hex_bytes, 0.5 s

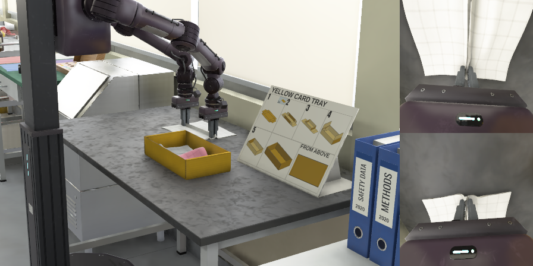R 57 707 2429, 0 100 0, -85 0 -52, 7. L -60 707 2611, 0 100 0, -85 0 -53, 7. Base. Camera 1523, 0 28 96, 100 0 0

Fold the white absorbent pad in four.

7FA80B708800800800F628027F8704800800800F6A800800800
